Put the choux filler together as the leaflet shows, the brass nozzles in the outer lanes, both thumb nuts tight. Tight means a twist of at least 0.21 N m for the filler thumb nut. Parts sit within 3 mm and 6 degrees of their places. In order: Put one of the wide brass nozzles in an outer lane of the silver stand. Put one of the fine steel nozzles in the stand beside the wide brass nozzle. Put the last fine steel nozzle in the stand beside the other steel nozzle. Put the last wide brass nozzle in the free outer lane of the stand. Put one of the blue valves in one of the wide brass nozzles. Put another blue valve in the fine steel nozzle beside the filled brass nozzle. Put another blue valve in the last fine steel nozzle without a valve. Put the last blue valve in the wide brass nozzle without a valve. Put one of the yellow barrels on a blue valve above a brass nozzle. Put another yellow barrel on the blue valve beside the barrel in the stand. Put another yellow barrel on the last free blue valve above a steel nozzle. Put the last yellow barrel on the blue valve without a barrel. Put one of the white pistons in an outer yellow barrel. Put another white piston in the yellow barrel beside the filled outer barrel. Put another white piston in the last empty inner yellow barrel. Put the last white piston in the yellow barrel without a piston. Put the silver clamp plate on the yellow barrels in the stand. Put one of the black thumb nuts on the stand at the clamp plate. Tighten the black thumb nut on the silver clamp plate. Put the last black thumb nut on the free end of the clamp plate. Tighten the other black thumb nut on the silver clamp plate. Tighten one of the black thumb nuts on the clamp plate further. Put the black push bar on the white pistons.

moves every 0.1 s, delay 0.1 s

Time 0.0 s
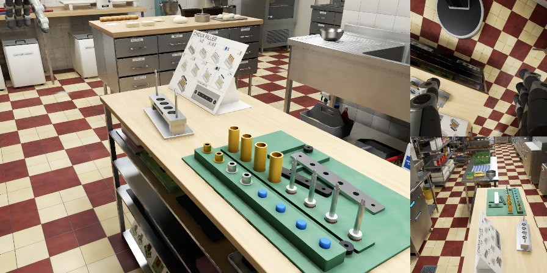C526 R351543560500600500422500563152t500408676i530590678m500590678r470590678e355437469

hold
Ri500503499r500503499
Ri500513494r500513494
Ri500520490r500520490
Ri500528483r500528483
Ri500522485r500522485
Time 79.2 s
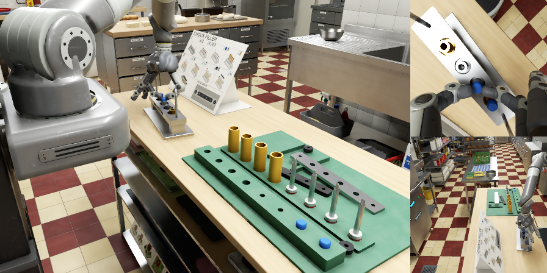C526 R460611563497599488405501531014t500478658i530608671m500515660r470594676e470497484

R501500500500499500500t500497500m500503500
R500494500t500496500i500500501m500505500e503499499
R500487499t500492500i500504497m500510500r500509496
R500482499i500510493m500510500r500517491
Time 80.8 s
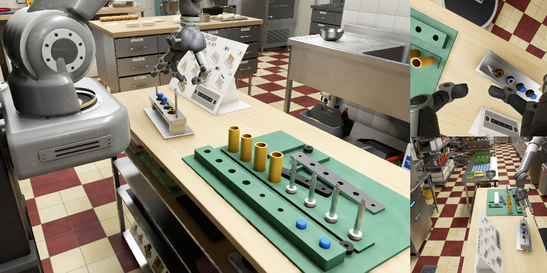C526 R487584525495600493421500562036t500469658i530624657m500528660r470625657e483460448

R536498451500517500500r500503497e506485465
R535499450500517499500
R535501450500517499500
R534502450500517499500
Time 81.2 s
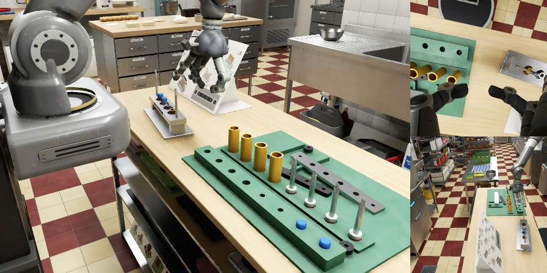C526 R503583503494600496440500580036t500469658i530625657m500528660r470622659e485453432

R534502450500517499500
R534503449500517499500
R533503448500517499500
R533504448500517499500
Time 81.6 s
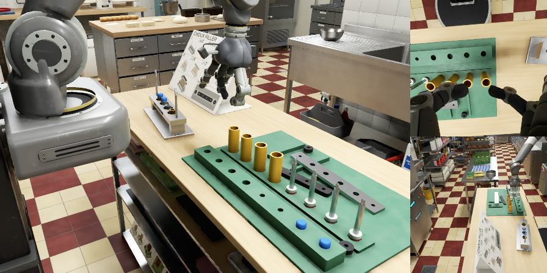C526 R518584480495600498463500593036t500469658i530625657m500528660r470622659e484448420

R532505449500517499500
R531505448499517499500
R530505448499517498500
R529505447500516498500
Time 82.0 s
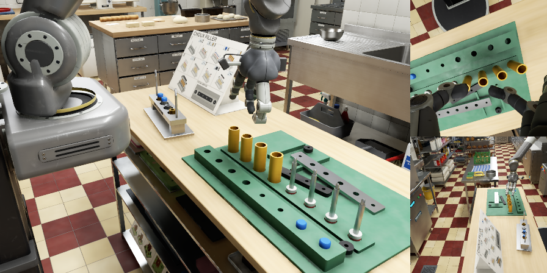C526 R533586457495600500489500599036t500469658i530625657m500528660r470622659e485447410

R528505446500516499500
R527506446499515499500
R526507445499514498500
R522508444499514498500
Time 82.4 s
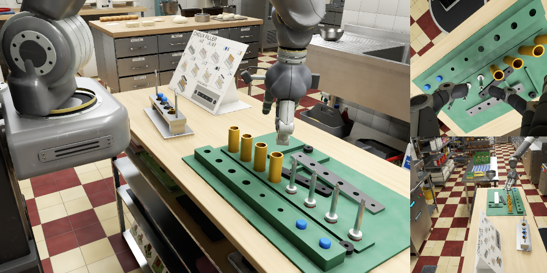C526 R546589433497600501514500599036t500469658i530625657m500528660r470622659e487448402

R517510444499513499500
R511514449500511499500
R504518456500509499500
R497526467499507499500
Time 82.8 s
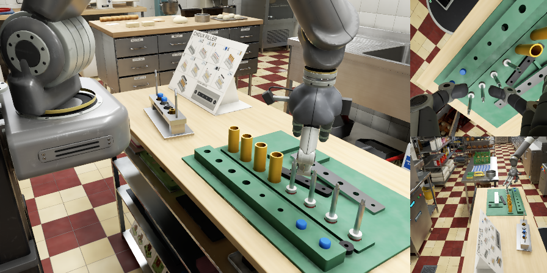C526 R554594409499600501534500594036t500469658i530625657m500528660r470622659e491450393

R494532479499505499500
R494535489499503499500
R496533496499502499500
R498526499
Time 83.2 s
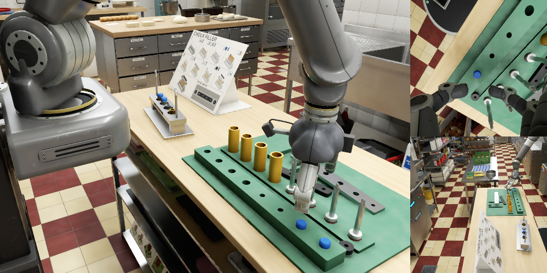C526 R552607398500600500542500591036t500469658i530625657m500528660r470622659e498456389

R500516501
R500507500
hold
hold
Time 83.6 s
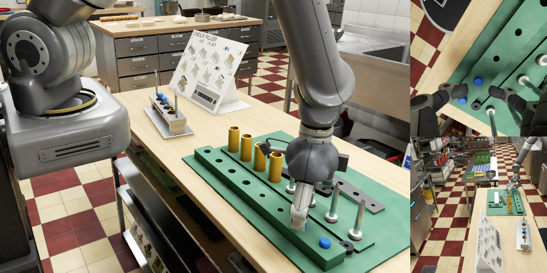C526 R551615398500600500543500591036t500469658i530625657m500528660r470622659e503461390

hold
R500503501501501500500
R500507501
R501511500
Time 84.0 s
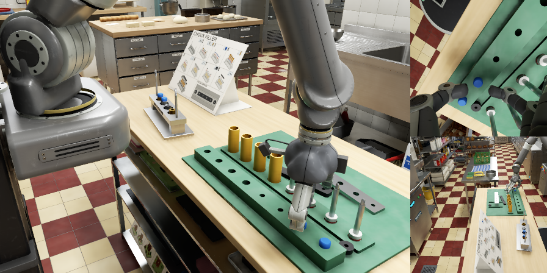C526 R551616398500600501543499590036t500469658i530625657m500528660r470622659e503461389

R500513500
R499512501
R500508501
R500504500
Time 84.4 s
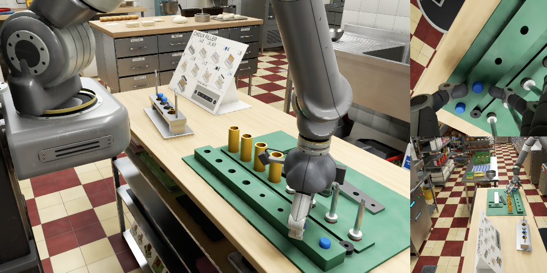C526 R551621398500600501543499590036t500469658i530625657m500528660r470622659e506464390

hold
hold
Rt500505500m500496500r500502498
Rm500495500
Rt500505500
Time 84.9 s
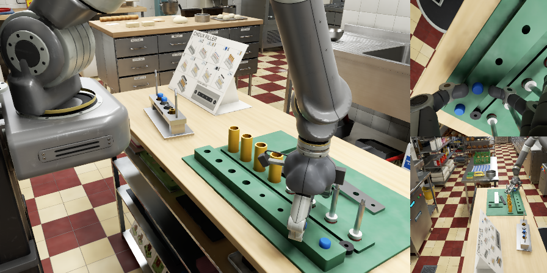C526 R551622398500600501543499590033t500471658i530625657m500527660r470622660e507465390

Rt500503500m500495500r500503497
Rt500503500m500495500
Rm500495500
Rt500503500m500495500
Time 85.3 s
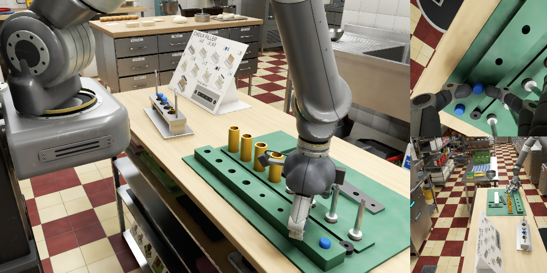C526 R551622398500600501543499590023t500475658i530625657m500521660r470621660e507465390

Rt500504500m500495500
Rt500504500m500495500
Rt500500499m500499499
Rt500501498i500497503m500497498r500502498
Rt500503497i500493506m500494496r500498502
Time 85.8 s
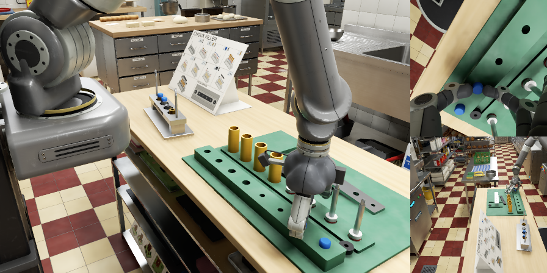C526 R551622398500600501543499590017t500477659i530625657m500517660r470621660e507465390

Ri500493506m500493497r500494505
R500497500t500504499i500492506r500493506
R500494500t500503499i500492506m500497499r500495504
R500490500i500493505m500496499
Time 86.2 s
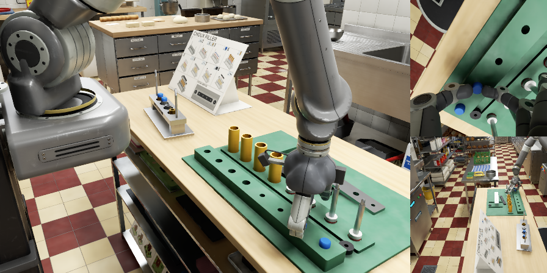C526 R551622398500600501543499590014t500478657i530617663m500515659r470616665e506465390

R500487500t500504499i500492505m500495499
R500488500i500494504m500494498r500498501
R500492500t500505498i500493504m500493497r500497502
R500496500t500506498i500492505m500492496r500497502
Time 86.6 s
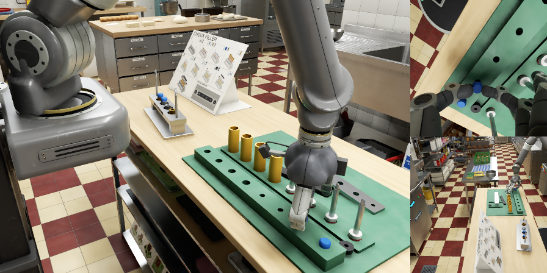C526 R551617398500600501543499590014t500478658i530608669m500515660r470613667e503461389

Rr500494504
Ri500494503
hold
R500499500
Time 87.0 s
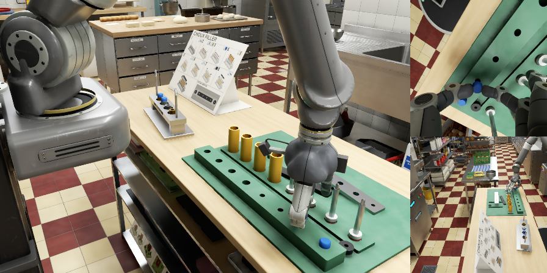C526 R551616398500600501543499590014t500478658i530601674m500515660r470607671e503461389

R500493500i500497501r500498501
R500486500500499500500
R501477500500498500500i500497501r500498501
R502468500500497500500r500498501
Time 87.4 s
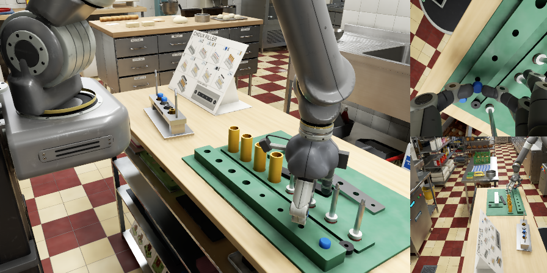C526 R551613398500600501543499590014t500478658i530596676m500515660r470604672e501459389

R503457501500496501500
R506450502500496501500r500498501
R510449506500496501500
R511455510500495501500r500498501
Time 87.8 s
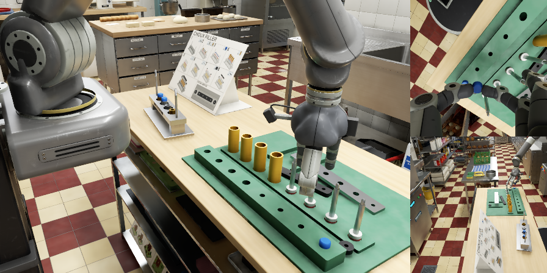C526 R553594398500600500538499593014t500478658i530595676m500515660r470602673e489450389

R511467518500494501500
R508479527500494501500
R502489538500492500500r500498501
R494496547500489500500
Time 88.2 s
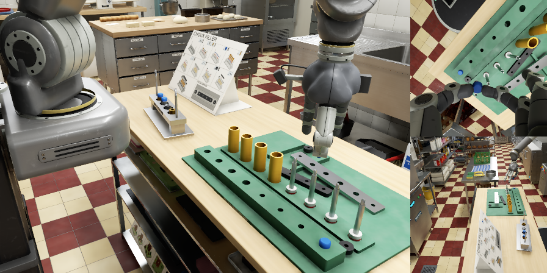C526 R557579406500600500529500596014t500478658i530595676m500515660r470601674e483446392

R486500554500487500500e500499513
R480502556500486500500
R476503555500485500500
R473502555500484500500
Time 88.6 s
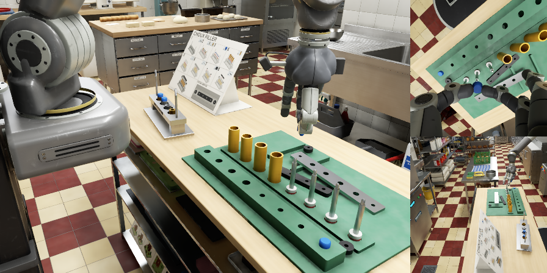C526 R552578429500600500510500599014t500478658i530595676m500515660r470599675e483445399

R471501554501483500500
R470500553501483500500
R469500552500483500500
R468500552500483501500
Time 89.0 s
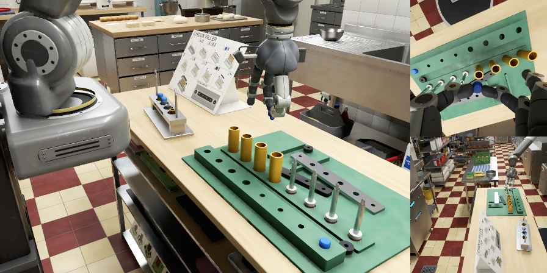C526 R539579453500600500485500599014t500478658i530595676m500515660r470599675e481444407

R467499551501483501500
R467499550501483500500
R466499549501483500500
R465500550500482500500
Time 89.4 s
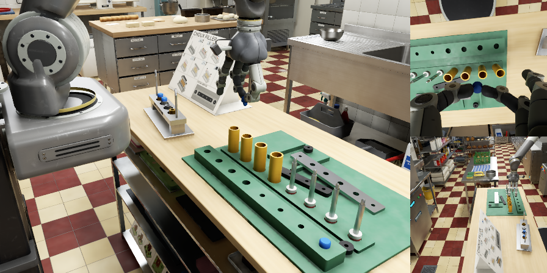C526 R524579476500600500459500591014t500478658i530595676m500515660r470599675e481445415

R464500549500482500500
R464501549501483500500
R464501548501484500500
R464502548501484500500
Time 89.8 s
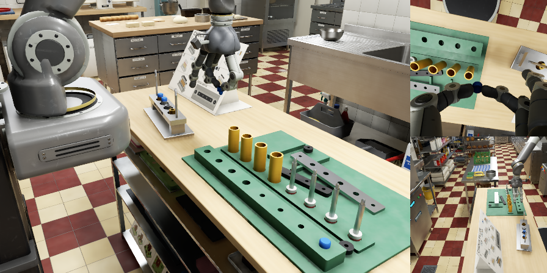C526 R508579499500600500436500576014t500478658i530595676m500515660r470599675e481448426

R462504548501484500500
R462506547500485500500e504518531
R463508546500485500500e503520533
R463511546501486500500
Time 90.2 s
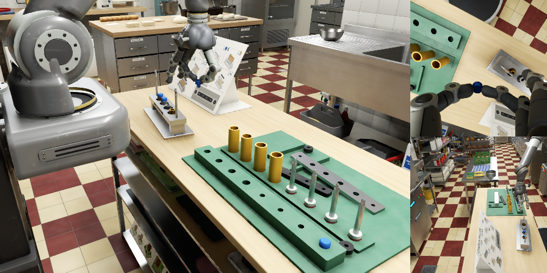C526 R492580520500600499419500558014t500479658i530595676m500515660r470599675e482455440

R462515545501487500500
R463520543501488500500
R467526539501490500500
R472531533501492500500
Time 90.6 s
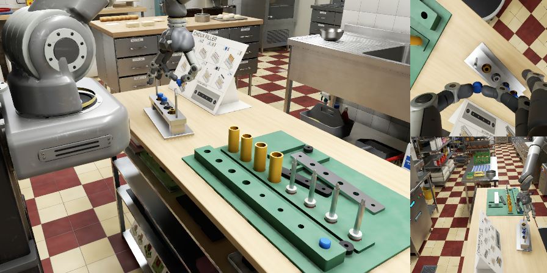C526 R475587540500600499409500540014t500479658i530595676m500515660r470599675e481466457

R480532522501494500500
R488530513502496500500
R495523506
R499515501
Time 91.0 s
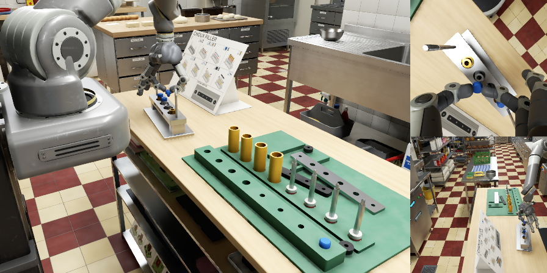C526 R465601551500600499405500531014t500479658i530595676m500515660r470599675e478478470

R501507499
hold
R501500499500500500500
hold
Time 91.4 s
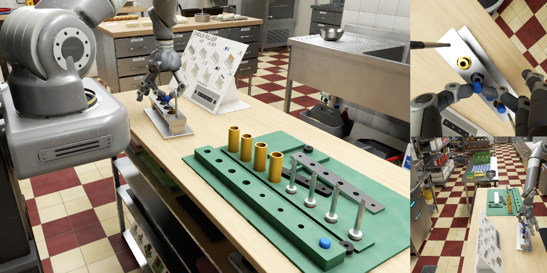C526 R465605552500600500405500531014t500479658i530595676m500515660r470599675e478480471

R500500500499500500500
R500500500496500501500
R500501500493500502500
R500507500493500502500
